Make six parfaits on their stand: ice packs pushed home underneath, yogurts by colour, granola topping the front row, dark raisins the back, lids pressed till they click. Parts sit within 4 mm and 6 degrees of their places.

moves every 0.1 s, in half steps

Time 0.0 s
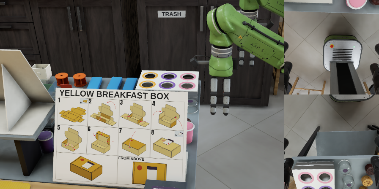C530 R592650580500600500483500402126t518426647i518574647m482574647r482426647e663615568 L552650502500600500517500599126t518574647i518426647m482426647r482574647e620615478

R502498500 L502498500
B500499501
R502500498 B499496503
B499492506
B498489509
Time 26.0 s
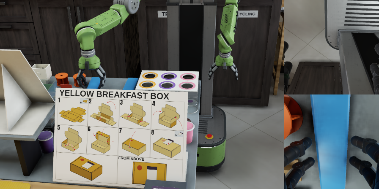C530 R434699628500600501599500488059t518463647i518537647m482537647r482463647e478624690 L604743718505597525402500518126t518574647i518426647m482426647r482574647e620634759

R502516502
R502502502
hold
hold
R500500500t500503500i500497500m500497500r500503500
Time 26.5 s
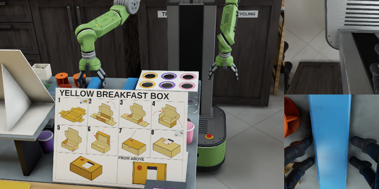C530 R435701628500600500599500488058t518463647i518537647m482537647r482463647e478624690 L604743718505597525402500518126t518574647i518426647m482426647r482574647e620634759

Rt500509500i500491500m500491500r500509500
Rt500512500i500488500m500488500r500512500
R502498502t500513499i500487499m500487499r500513499
Rt500506498i500492498m500491498r500508498
Rt500515495i500477493m500477493r500522493
Rt500525491i500464486m500464486r500534486
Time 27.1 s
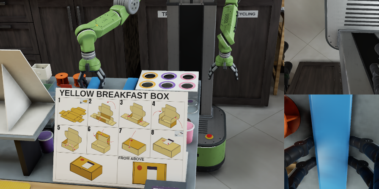C530 R434701628500600500599500488047t518469647i518532647m482532647r482469647e478624690 L604743718505597525402500518126t518574647i518426647m482426647r482574647e620634759

Rt500527490i500462484m500462484r500537484
hold
Rr500536485
R504494502
R513484509
R528472519
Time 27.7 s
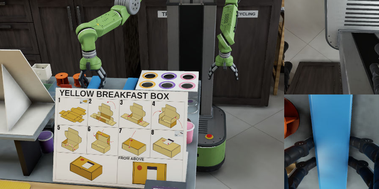C530 R436700629500600500599500488046t518470647i518531647m482531647r482470647e479625691 L604743718505597525402500518126t518574647i518426647m482426647r482574647e620634759

R551464535
R572458547500502500500e555522559 Le500502500
R585458552e560516564 Le500504500
R589460553
R592464549502502498500
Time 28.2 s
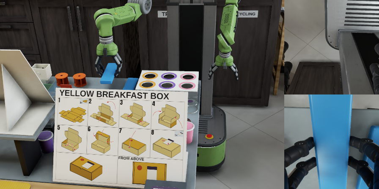C530 R456689642499600499599501487046t518470647i518531647m482531647r482470647e493631708 L604743718505597525402500518126t518574647i518426647m482426647r482574647e620634759

R594468545
R596470543502502498500
R597472541
R599476538
R603480534502502498500
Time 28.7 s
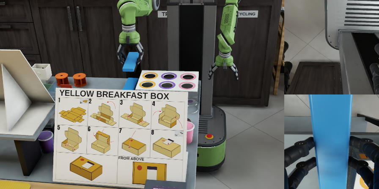C530 R482682654499600499599501486046t518470647i518531647m482531647r482470647e505632725 L604743718505597525402500518126t518574647i518426647m482426647r482574647e620634759

R606484530
R604488526500502498500
R604496524500502498500
R606506522
R605518516502502498500
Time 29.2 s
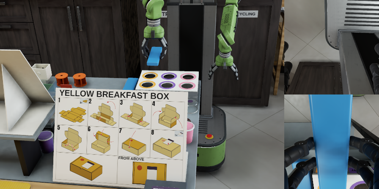C530 R510681661499600500599501484046t518470647i518531647m482531647r482470647e509634736 L604743718505597525402500518126t518574647i518426647m482426647r482574647e620634759

R601532512
R586554508
R566570506
R542568504
R520556502498502498500
